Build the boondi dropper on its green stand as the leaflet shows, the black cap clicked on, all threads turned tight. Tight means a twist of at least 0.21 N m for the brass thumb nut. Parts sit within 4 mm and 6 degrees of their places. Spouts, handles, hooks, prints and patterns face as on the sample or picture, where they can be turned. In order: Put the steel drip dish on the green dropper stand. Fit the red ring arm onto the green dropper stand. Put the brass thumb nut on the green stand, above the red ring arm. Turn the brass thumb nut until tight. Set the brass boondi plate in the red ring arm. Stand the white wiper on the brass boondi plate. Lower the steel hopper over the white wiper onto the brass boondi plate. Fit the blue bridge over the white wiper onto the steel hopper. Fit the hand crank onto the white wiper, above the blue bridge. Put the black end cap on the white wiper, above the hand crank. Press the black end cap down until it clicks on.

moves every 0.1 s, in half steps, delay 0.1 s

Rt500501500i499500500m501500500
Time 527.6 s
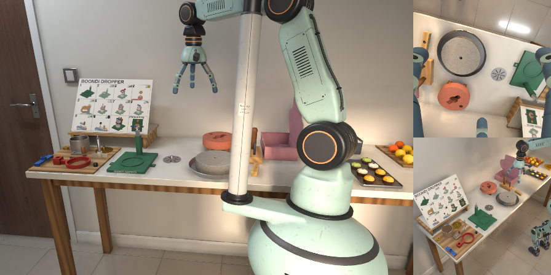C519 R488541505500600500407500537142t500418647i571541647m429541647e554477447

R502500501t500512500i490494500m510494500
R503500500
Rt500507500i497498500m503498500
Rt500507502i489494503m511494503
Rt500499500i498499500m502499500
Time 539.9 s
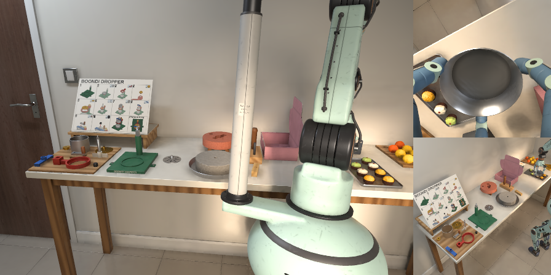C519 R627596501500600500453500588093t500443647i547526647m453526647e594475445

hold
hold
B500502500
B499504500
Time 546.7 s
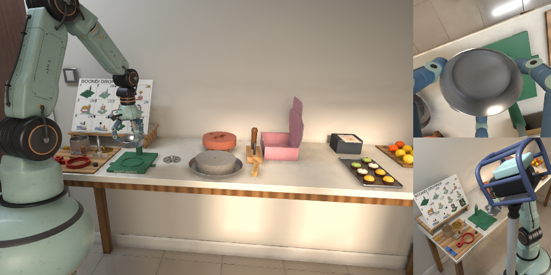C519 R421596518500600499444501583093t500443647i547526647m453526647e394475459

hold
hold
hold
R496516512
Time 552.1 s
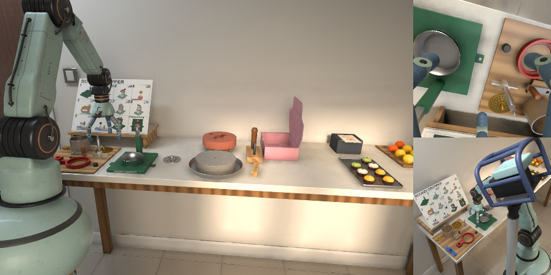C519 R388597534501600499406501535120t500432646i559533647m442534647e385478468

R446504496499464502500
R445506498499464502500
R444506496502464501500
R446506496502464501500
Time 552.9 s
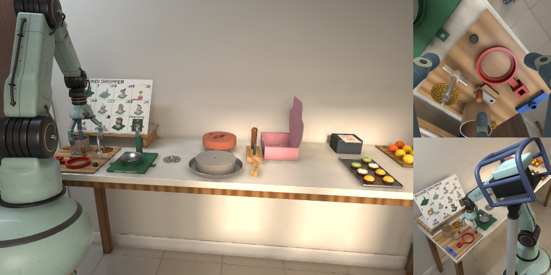C519 R365599533500600499402500481120t500432646i559533647m442534647e378478469

R446530496500464503500
R462556498500476503500
R477578498500486500500
R490570500500494500500
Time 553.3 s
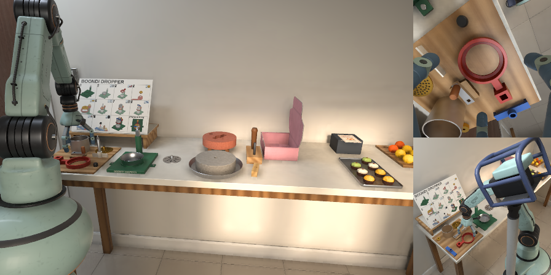C519 R355608532500600499408500460120t500432646i559533647m442534647e373481474

R497552500
R501526498
hold
hold
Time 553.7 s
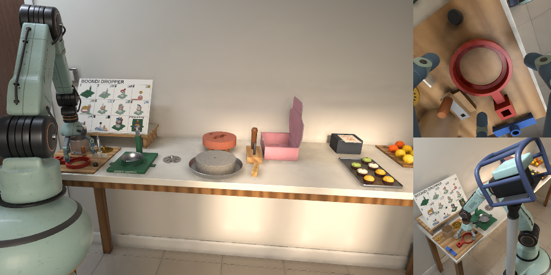C519 R354618532500600499409500459120t500432646i559533647m442534647e371486481

hold
R500520503502498501500
R500540503
R500546503
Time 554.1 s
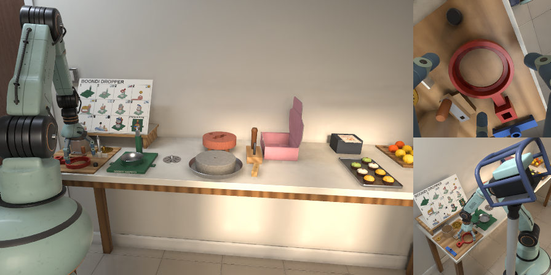C519 R354621532499600500409499458120t500432646i559533647m442534647e371487482

R499540502
R500524500
hold
hold
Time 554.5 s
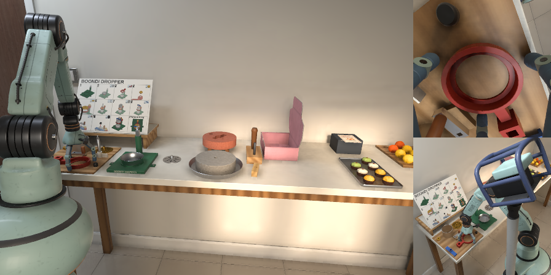C519 R354627532499600500409499458120t500432646i559533647m442534647e370491487

R500500500t500508500i495498500m504498500
Rt500514500i490495500m510495500
Rt500512500i490494500m510495500
Rt500507500i490494500m509495500
Rt500498501i494496500
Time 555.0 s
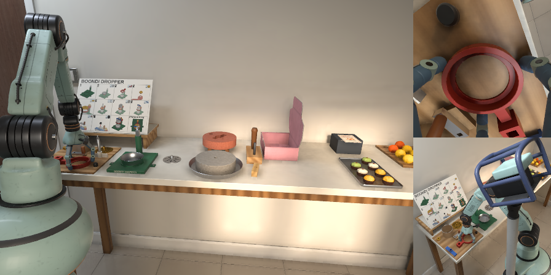C519 R354627532499600500409500458102t500442646i552530647m449530647e370491487

Rt500512500i478487498m520488498
Rt500526498i463479493m535480493
Rt500531496i460478490m539478490
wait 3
R500476500i462478490
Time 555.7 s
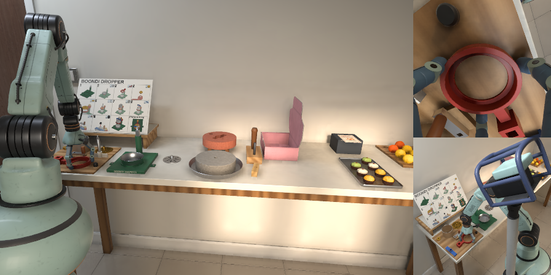C519 R354628532500600500409500458097t500442647i549528647m452527647e370491487

R500450500500502500500
R507424500500506500500
R517408500500512500500
R530412502500522500500
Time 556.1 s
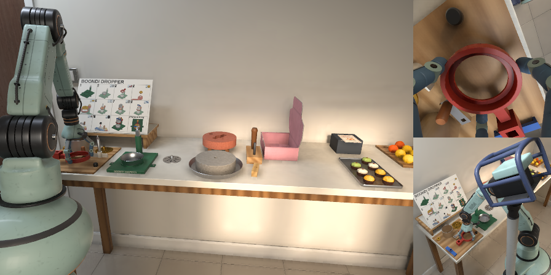C519 R355618532500600500409500460097t500442647i549527647m452527647e371486481

R543430501500532500500
R548456502500536500500
R549472503500536500500
R549480503499536502500
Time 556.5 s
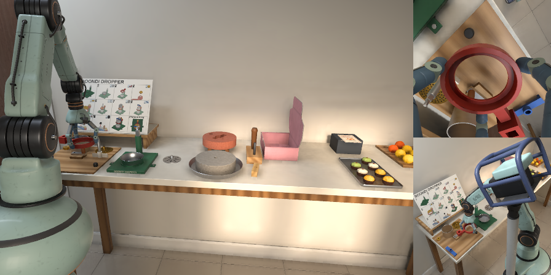C519 R363603533500600501402500480097t500442647i549527647m452527647e377479471

R549480503500536500500i462477490m537478490
R549482503500536500500
R548482502500536500500
R546480504500536500500
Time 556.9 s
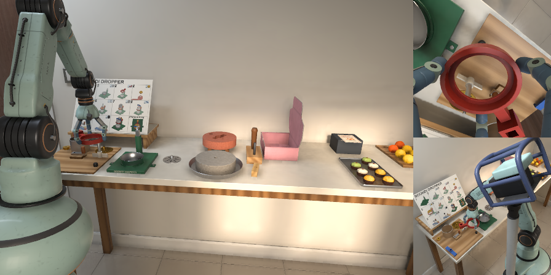C519 R374599533500600501400500507097t500442647i549527647m452527647e381478468

R549480503500536500500
R549482503500536500500
R549482503501538498500
R548480502501536498500
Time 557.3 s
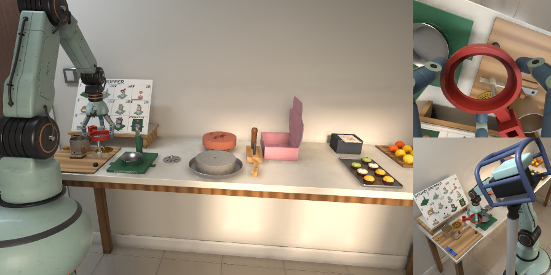C519 R385595534499600501406499534097t500442647i549527647m452527647e384477466

R548480502500536500500
R549480503500536500500
R549480503500536500500i463476490m537477490
R549480503500536500500
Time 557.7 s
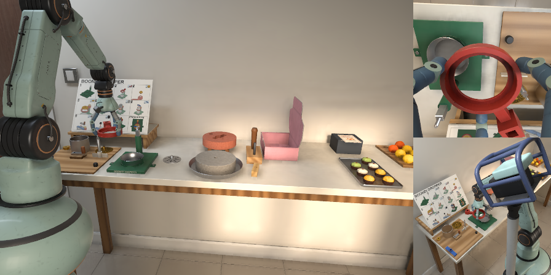C519 R395591534500600501419500559097t500442647i549527647m452527647e386476464

R548482502500536500500
R548482502501536498500
R549482503501536498500
R548482502498536499500
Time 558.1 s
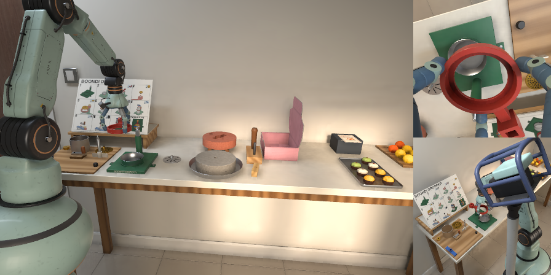C519 R406587535500600501438499579097t500442647i549527647m452527647e389476463

R542490503500532500500
R528508503500520500500
R513524502501510498500
R504520501
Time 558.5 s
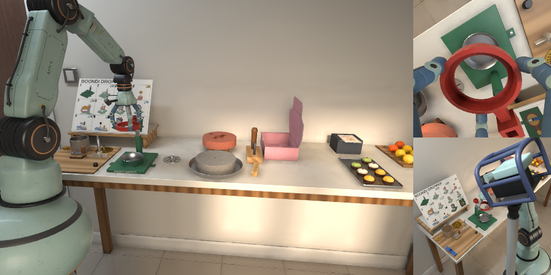C519 R415586535500600500457500590097t500442647i549527647m452527647e392477465

R500508500
Rm536476490
hold
hold
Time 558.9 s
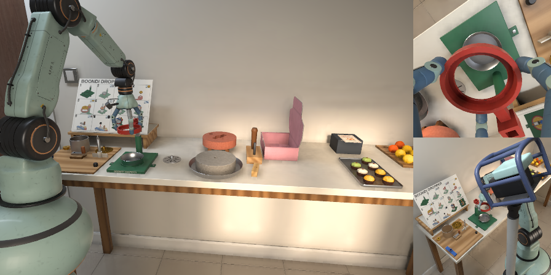C519 R415589535501600500459500591097t500442647i549527647m452526647e392478466

R498504499
R498508499
R500510500500502500500
R500510503
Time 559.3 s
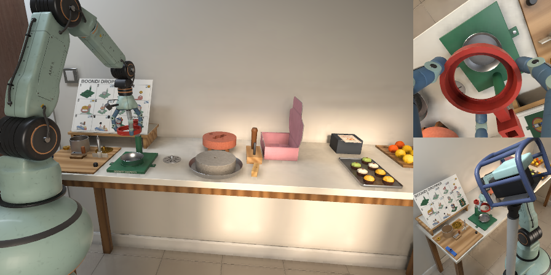C519 R415590535501600500459500591097t500442647i549527647m452526647e392478466

R499510502
R499510502
R500510500
R500510500i463475490
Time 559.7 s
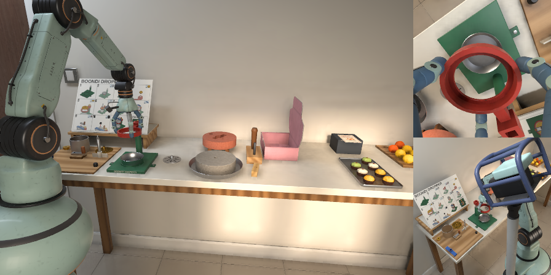C519 R415592536501600500459500591097t500442647i549527647m452526647e393479468

R500510500
R500510500
R500510500
R500510500500502500500
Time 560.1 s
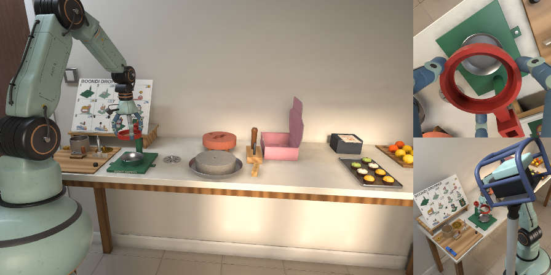C519 R415595535501600500459500591097t500442647i549526647m452526647e393479469

R500510500
R500510500
R500510500
R500510500
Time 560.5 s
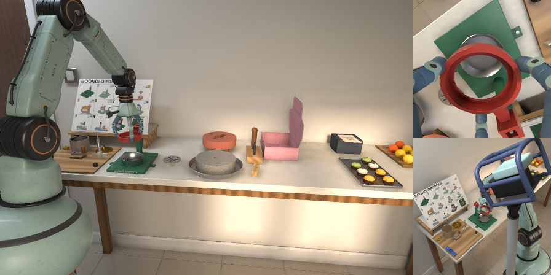C519 R415597536501600500460500592097t500442647i549526647m452526647e394480470

R500510500
R500510500m536475490
R500510500
R500510500
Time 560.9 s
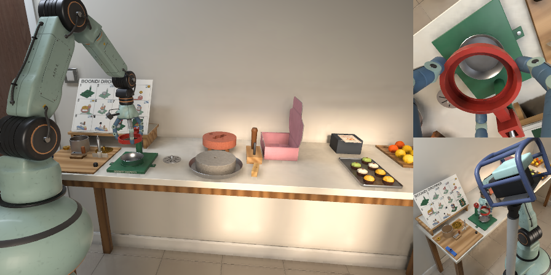C519 R415600536501600500460500592097t500442647i549526647m452526647e394481472

R500510500
R500510500
hold
R500502500
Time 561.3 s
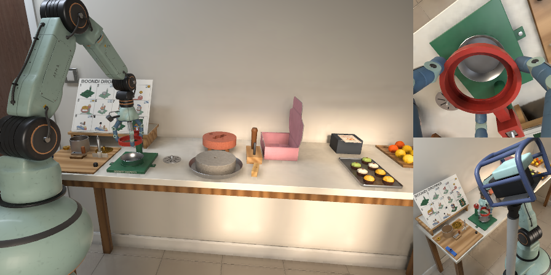C519 R415602536501600500460500592097t500442647i549526647m452526647e394482473

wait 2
Rt500526497i468479493m531479493
Rt500511500i486491499m513491499
Rt500499500i501500500m499500500
Rt500497500i502501500m498501500
Rt500496500i504502500m496502500
Rt500491500i508506500m491506500
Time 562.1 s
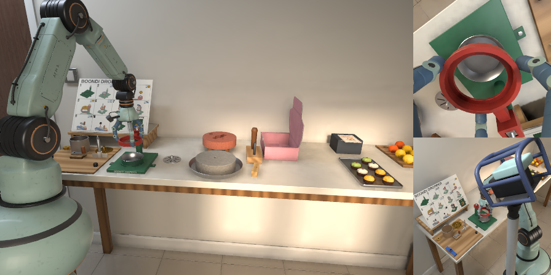C519 R415602536501600500460500592101t500439647i551527647m450527647e394482473

Rt500493500i508506500m492506500
Rt500497500i505505500m495505500
Ri501502500
hold
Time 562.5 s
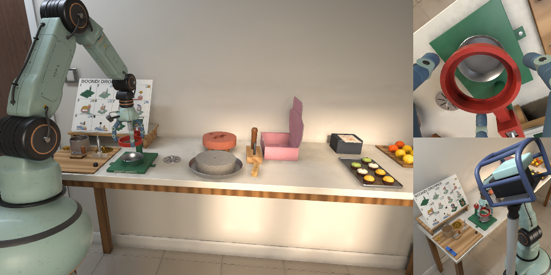C519 R415602536501600500460500592119t500432647i559533647m442533647e394482473

hold
R498484499
R498460499
R485440507500492500500
R468432514500482500500t500504500i498499500m502499500
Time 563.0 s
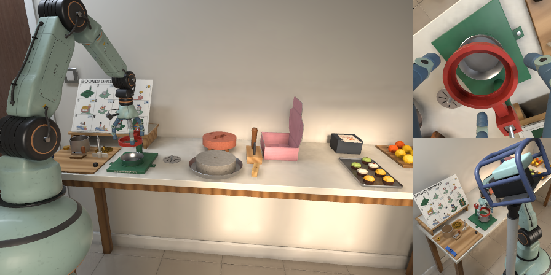C519 R415598536501600500460500592119t500433647i558533647m442533647e394480471

R449452520500474500500t500513500i490495500m509495500
R437484526499468502500i490495500
R432504530499466502500i490495500m509495500
R431510531500464500500t500503500i490494500m509495500
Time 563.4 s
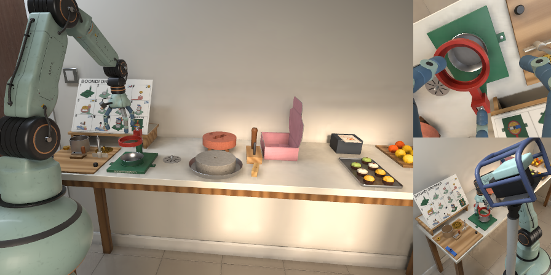C519 R405588540501600500444500583102t500443647i551530647m448530647e389478468

R429512530500462500500t500503500i490494500m509495500
R429512530502464501500t500504500i490494500m510494500
R429512530500464503500t500507500i490494500m510494500
R431510531499464502500t500508500i490494500m510494500
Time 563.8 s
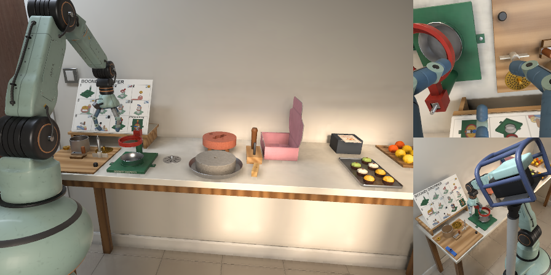C519 R390591547501600500424501565082t500447647i540523647m458524647e385481473

R432512530500464500500t500511500i490494500m511494500
R430512529502464501500t500512500i495497500m505497500
R430510529502464501500t500512500i496497500m505497500
R429510530502464501500t500503499i495497499m505497499
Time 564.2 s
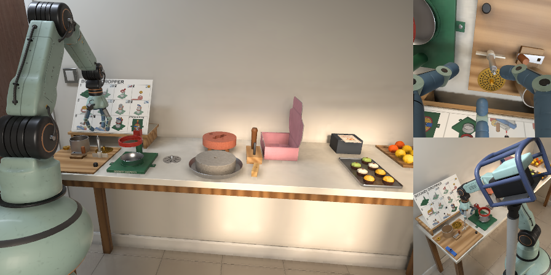C519 R375593553501600500409500542057t500459647i529517647m470517647e380484479

R432510530499464502500t500510496i484491494m517490494
R429512530499464502500t500504499i497498499m504498499
R432512530502466501500t500511498i491495497m509495497
R430510529502464501500t500499502i508504503m493504503
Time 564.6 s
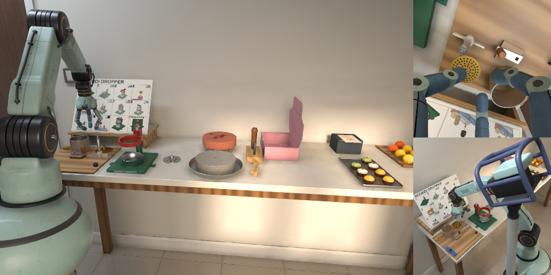C519 R359595560500600500401500516034t500470645i519511644m480511644e374490486

R430510529500464500500
R432510530500466500500m493504502
R432512530502464501500
R432512530502464501500i501501500
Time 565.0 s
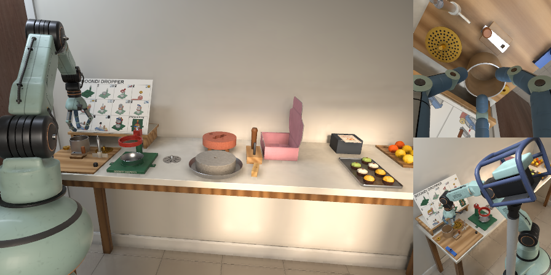C519 R344598567501600500401500489044t500469646i526514647m475515647e366496492

R430512529499464502500
R429512530499464502500
R429522530502464501500
R432534530502466501500
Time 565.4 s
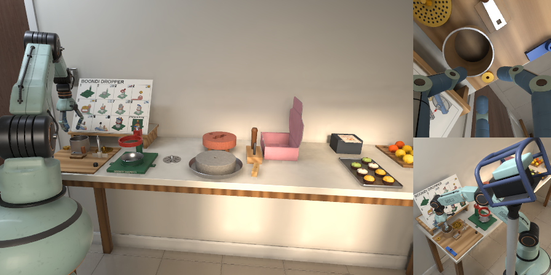C519 R329600573500600499407500462046t500469647i527515647m474515647e358506498

R449556523502474501500
R471578513502484501500
R488572506
R497554500
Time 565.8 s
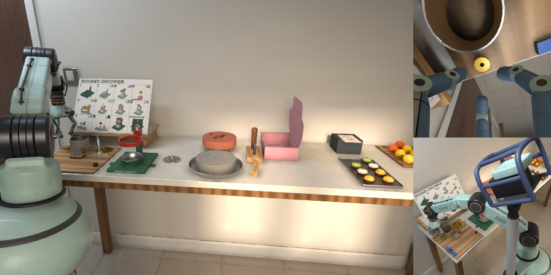C519 R318612578500600500417500445046t500469647i527515647m473515647e351518504

R500528500
hold
R500502500500500500500
hold
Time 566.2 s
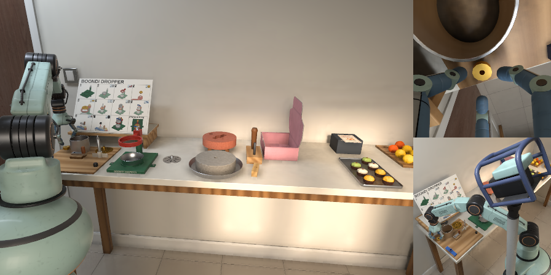C519 R318620578500600500417500444046t500469647i527515647m473515647e351522505

hold
R501514498
R501532498
R500540500
R500536500
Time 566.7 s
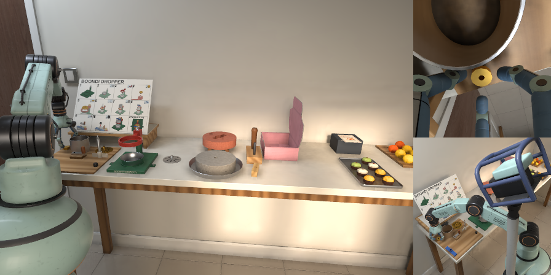C519 R318624578500600500417500444046t500469647i527515647m473515647e350523506

R500524500
hold
hold
Rt500510500i492495500m508495500
Rt500512500i490494500m510494500
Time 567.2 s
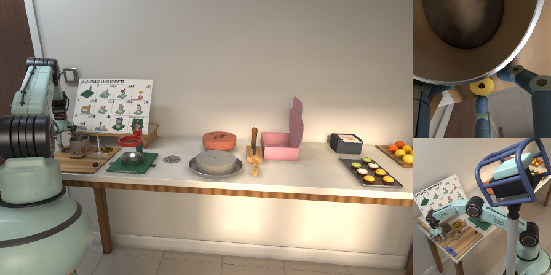C519 R318628578500600500417500444046t500469647i527515647m474515646e350526507

R500502500t500512500i489494500m510494500
Rt500503500i490494500m505497500
Rt500498500i494497500m500500499
Rt500506497i492496496m508496496
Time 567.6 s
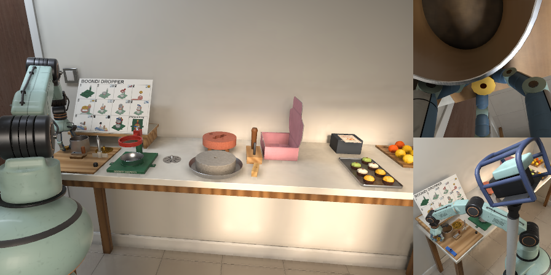C519 R318628578500600500417500444028t500479647i520511648m481511647e350526507

Rt500514494i485492491m515492492
Rt500519492i478488486m522488488
hold
Rt500516493
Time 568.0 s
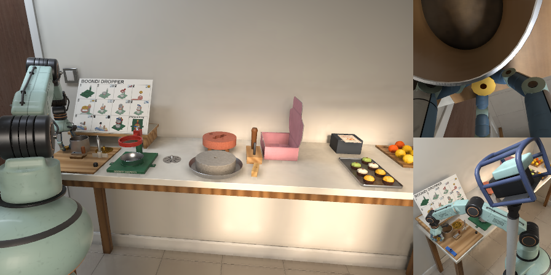C519 R318628578500600500417500444025t500481646i519511647m483510646e350526507

Ri479488489
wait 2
R499478502
R502452501
R508422499i478488488
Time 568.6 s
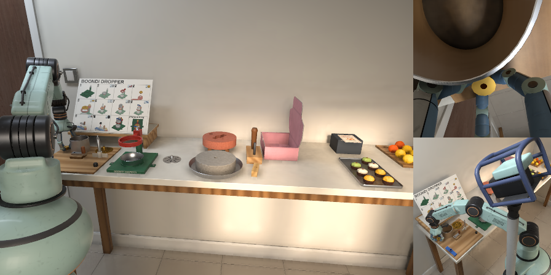C519 R318627578500600500417500444024t500481646i519511647m483510646e350525507

R519408494500498500500
R537406492
R560414489500496500500
R579432485500496500500
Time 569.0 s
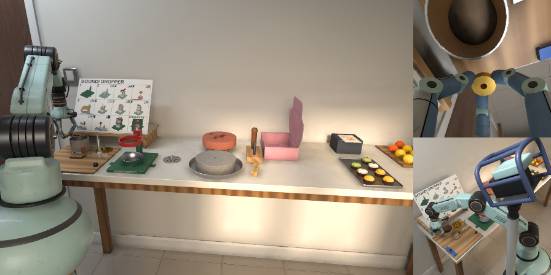C519 R322608577500600501418500443024t500482646i519511647m483510646e354514502

R593450483500496500500i479487488m521490488
R600468481498494499500
R603476480498494499500
R606480480498494499500i479489489
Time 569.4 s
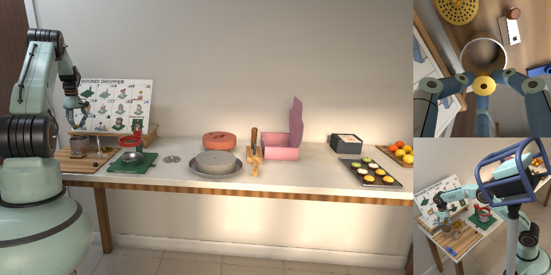C519 R341597574499600501420500441024t500482646i519511647m483510646e365501496

R606482480498494499500
R606482480500496500500
R604482481500496500500
R604482481498494499500
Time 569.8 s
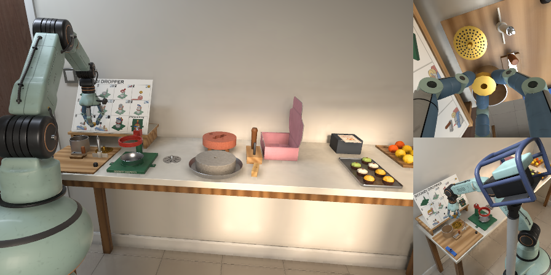C519 R364593569499600501422500437024t500482646i519511647m483510646e375493490

R604482481498494499500
R606482480500494497500
R606482480501494498500
R604482479500496500500
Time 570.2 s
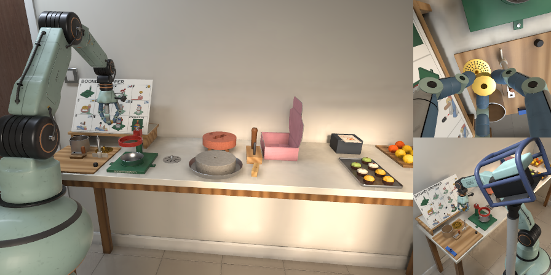C519 R387589565499600500425500434024t500482646i519511647m483510646e385489485

R603482480498496499500
R602484482498494499500
R590490484
R560510489501498498500
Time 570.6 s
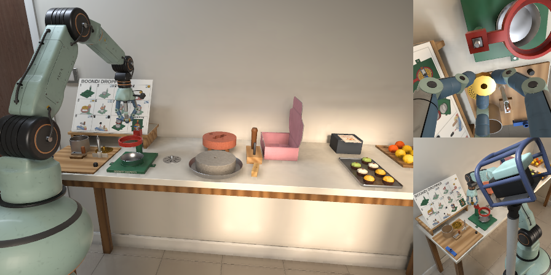C519 R409585560499600500428499431024t500482646i519511647m483510646e393487482

R525526496
R506522499
hold
R500500500
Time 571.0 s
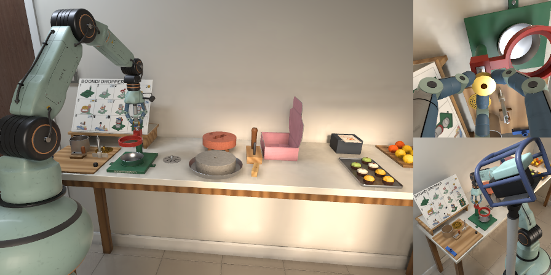C519 R417588558499600501428500430024t500482646i519511647m483510646e396488482

R500500500
hold
R500504503
R500508503t501515492i479489489m522490488
R502512504
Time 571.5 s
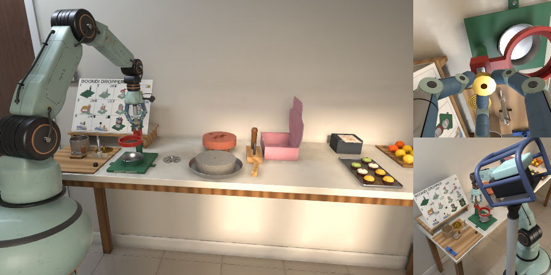C519 R418589558500600501428500430024t500482646i519511647m483510646e396489482

R502512504
R502510504
R500500500
hold
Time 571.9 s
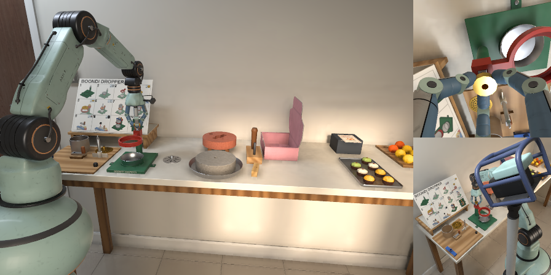C519 R418591559500600501428500430024t500483645i520512647m484512646e396490484

hold
hold
Rt501513494i478490489
hold
hold
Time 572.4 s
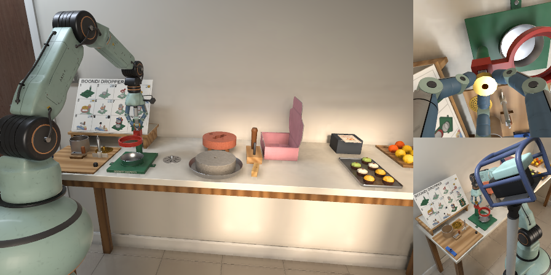C519 R418591559500600501428500430024t500483645i520512647m484512646e396490483

R500500503496500499500
R501498506490500497500
R500502507490500497500
R500508503t501514493i477490488
